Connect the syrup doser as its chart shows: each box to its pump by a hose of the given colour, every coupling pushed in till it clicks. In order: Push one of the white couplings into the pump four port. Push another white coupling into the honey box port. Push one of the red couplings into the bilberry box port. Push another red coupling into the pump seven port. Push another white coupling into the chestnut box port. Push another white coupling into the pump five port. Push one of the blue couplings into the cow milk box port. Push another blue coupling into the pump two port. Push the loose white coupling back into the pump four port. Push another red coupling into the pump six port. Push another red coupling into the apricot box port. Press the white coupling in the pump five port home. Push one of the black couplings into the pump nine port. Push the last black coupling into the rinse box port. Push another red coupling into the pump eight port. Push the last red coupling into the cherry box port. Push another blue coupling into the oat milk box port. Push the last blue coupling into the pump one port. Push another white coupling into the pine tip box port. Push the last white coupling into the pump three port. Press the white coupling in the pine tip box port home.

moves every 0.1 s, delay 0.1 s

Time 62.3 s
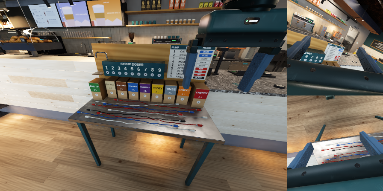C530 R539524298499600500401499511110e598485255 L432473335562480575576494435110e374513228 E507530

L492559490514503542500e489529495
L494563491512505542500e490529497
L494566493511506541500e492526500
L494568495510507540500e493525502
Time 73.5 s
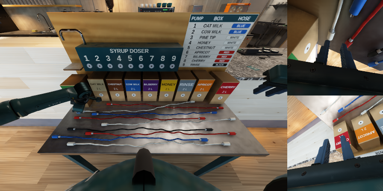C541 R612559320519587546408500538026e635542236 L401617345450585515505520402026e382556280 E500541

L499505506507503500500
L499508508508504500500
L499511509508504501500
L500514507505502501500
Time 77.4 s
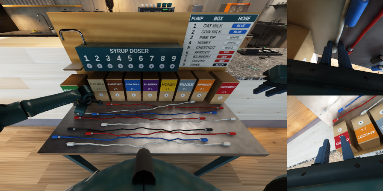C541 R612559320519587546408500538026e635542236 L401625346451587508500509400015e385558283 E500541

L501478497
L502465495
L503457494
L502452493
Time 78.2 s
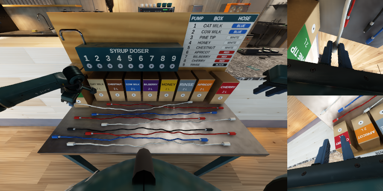C541 R612559320519587546408500538026e635542236 L401593340450586508498508400015e379546277 E500541

L492471486498503500500e491484488
L491475485497503500500e491482488
L490477484497503501500e492483485
L488478482497503501500e492485484
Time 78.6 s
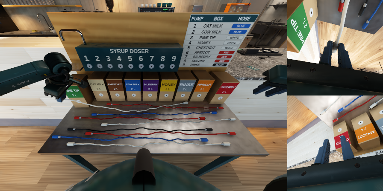C541 R612560320519587546408500538026e635543236 L397581333451587507493505400015e375540271 E500541

L487480482497503500500e491491482
L489483484497503500500e493495485
L491487487498503500500
L495493493499501500500
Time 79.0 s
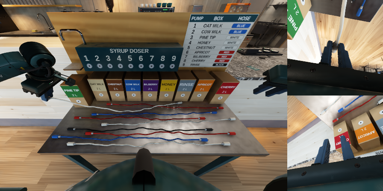C541 R612559320519587546408500538026e635542236 L392573326450587506488501401015e372536264 E500541

L498498497
hold
hold
hold
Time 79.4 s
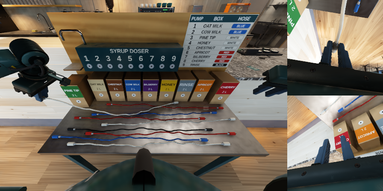C541 R612559320519587546408500538026e635542236 L391572324451587506488500401015e372536264 E500541

hold
R499501501
R491506504501503500500 L494500501
R482512508501506501500 L488500501
R472518513502509502500 L484500501
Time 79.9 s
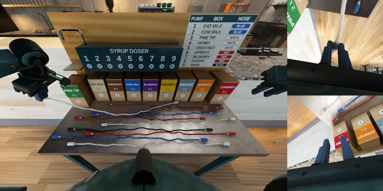C541 R609561322520587546409499541026e635540238 L390572325450587506488500401015e371537262 E500541

R465523516503512502500 L484500501
R461526517503513502500 L485500501
R460527518502513502500 L487500501
R459526518503513502500 L492500501500500501500
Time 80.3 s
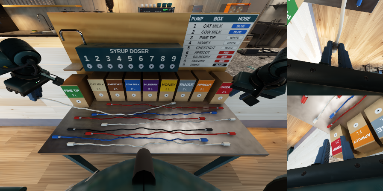C541 R594572329526586544418495557026e631526254 L383572325451587506488500401015e370537259 E500541

R460526518503512503500
R460527518503513503500
R459527518503513503500
R459526518503513502500
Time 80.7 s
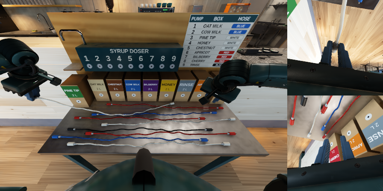C541 R576584336532585541432491572026e617519278 L382572325450586506488500401015e370537259 E500541

R460526517503513502500
R461527518503513503500
R463528520503513503500
R468530523503513503500
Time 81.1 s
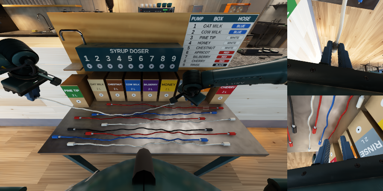C541 R559595344537585537448486584026e599523297 L382572325450586506488500401015e370537259 E500541

R474532527503512503500
R483532530502511502500
R491531531502510502500
R498524526502507501500
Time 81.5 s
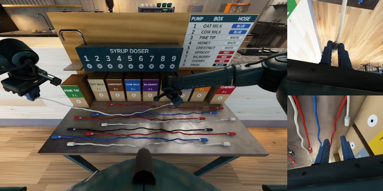C541 R548610357541585532465482592026e584534307 L382572325450586506488500401015e370537259 E500541

R501516519502504501500
R502508510
hold
R501499501500500500500
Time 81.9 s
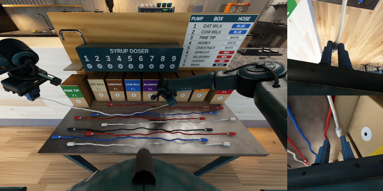C541 R548616363542585531471480594026e580537308 L382572325450586506488500401015e370537259 E500541

hold
hold
R502503503504500501495
R503506506508499502500
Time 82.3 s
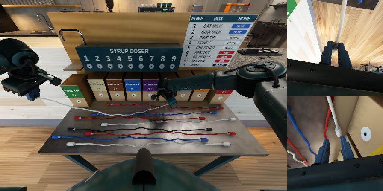C541 R548616364542585532471479593026e581538308 L382572325450586506488500401015e370537259 E500541

R504509508510498503500
R503511509510498503500
R501514508506499502500e500506500
R499515506e494506502
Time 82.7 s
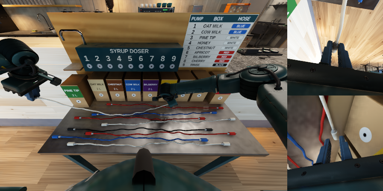C541 R549620367538581544470466589021e583540307 L382572325450586506488500401015e370537259 E500541

R498509504
hold
hold
R500502500500499500491
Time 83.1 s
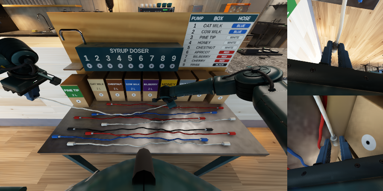C541 R549623369538581545470465589021e581541308 L382571325450586506488500401015e370537259 E500541

hold
R500501501
hold
hold
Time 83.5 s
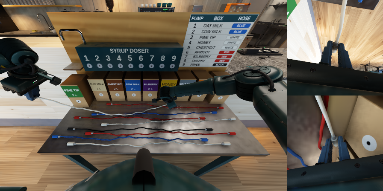C541 R549623369538581545470465589015e582541308 L382571325450586506488500401015e370537259 E500541

R500500498500500501496
R500500496
R500500494
R500499493
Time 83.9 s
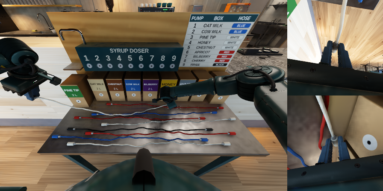C541 R549623367537581545470465589015e583540307 L382571325450586506488500401015e370537259 E500541

R500499493
R500499494
hold
hold
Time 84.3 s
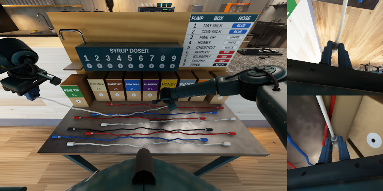C541 R549622365537581545470465589015e584540307 L382571325450586506488500401015e370537259 E500541

hold
R500500500497500498510
R501501500493500497506
R500501500490500497500
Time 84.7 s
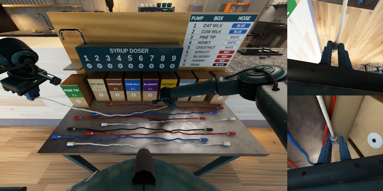C541 R549622365539583541469470590021e582540308 L382571325450586506488500401015e370537259 E500541

R500501500489500497500
R500502500491500497500
R500503501494500498500
hold
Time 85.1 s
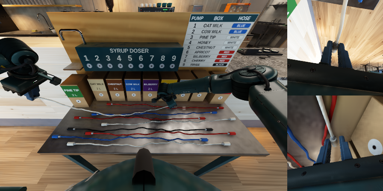C541 R549623365542586530468484593021e578541309 L382571325450586506488500401015e370537259 E500541

hold
hold
R500501500500500500479
hold
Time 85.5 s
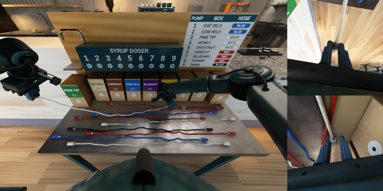C541 R549623365543586529468484593016e578541309 L382571325450586506488500401015e370537259 E500541

hold
hold
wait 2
R500489498500499499500
R500476495500497499500
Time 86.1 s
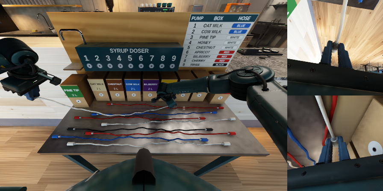C541 R549623365543586529468484593014e578540309 L382571325450586506488500401015e370537259 E500541

R499462493500495500500
R499454492499494500500
R499450492499494499500
R498449494499494499500 L502500500500501500500
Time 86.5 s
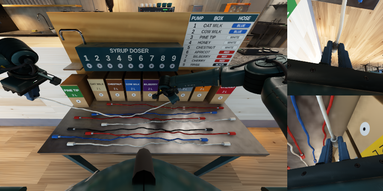C541 R549606361541585532460485590014e585528306 L382571325450586506488500401015e370537259 E500541

R498448496499494499500 L509498502500504500500
R499447497499494499500 L517495506500508499500
R499448498499494499500 L526492509500512499500
R498448498499493499500e504473488 L533490511500516500500
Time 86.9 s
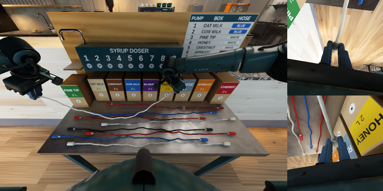C541 R548582359539585536451486586014e589517301 L387570327451587510479500402015e371536262 E500541

R497450497499489498500 L536489512500517500500
R496453496499486498500 L537489512500517500500
R495465494498485498500 L537489512500517500500e510491518
R494478493498483498500 L538489513500518499500e511487517
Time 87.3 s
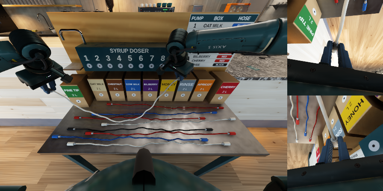C541 R546561358534585541436489576014e591507295 L403565332455586522455500411015e375533270 E500541

R493492493499482498500 L538489512500518499500e512484516
R493501492499482499500 L538489512500518500500e513487517
R493506492498483499500 L538489512500518500500e514488517
R493508492498483498500 L538489512500518500500e515492518
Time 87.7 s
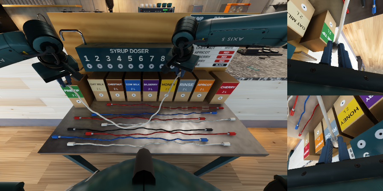C541 R543559354524585547418492556014e596508292 L420561337463587534432500426015e380528278 E500541

R493509492498482498500 L538489512500517499500e516493518
R493510492498482498500 L539490511500517499500
R494512492498482499500 L539489511500518500500
R493516493498482499500 L538489511500518500500
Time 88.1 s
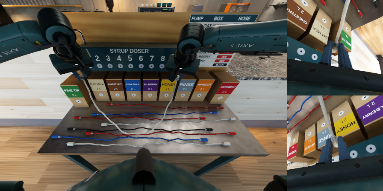C541 R540563350513585550405496532014e601510290 L437556342473587542415500447015e388524285 E500541

R493526496498483498500 L538489511500517500500
R493536499499484498500 L538489511500517500500
R495544504499487499500 L539489511500518499500
R497549508499490499500 L539491511500518499500
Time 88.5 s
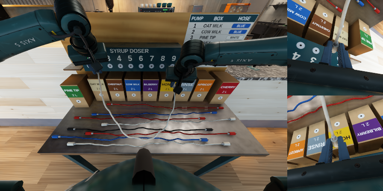C541 R537576349503586551400499507014e603518292 L454551347485587547404499471015e396522292 E500541

R498551512e494521512 L538498516500517500500
R499550514500498500500e492521512 L535507522500516500500
R500548514e491524512 L525519527500512500500
R500545513e491523511 L514528528500507500500
